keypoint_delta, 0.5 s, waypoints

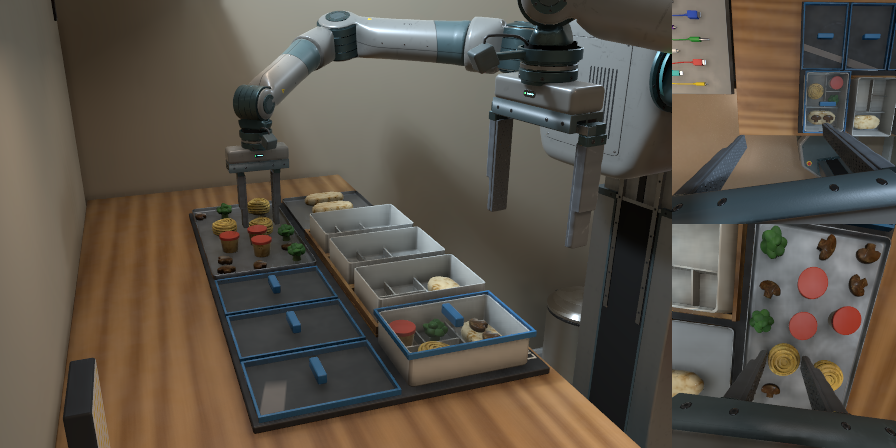R -174 512 1383, 0 100 0, -96 0 -29, 57. L 236 284 761, 0 100 0, -44 0 90, 128. Base. Camera 1399, -1 35 93, 100 2 0

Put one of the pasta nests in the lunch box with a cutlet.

R500507500496500498505500502 L501500499 B500500500
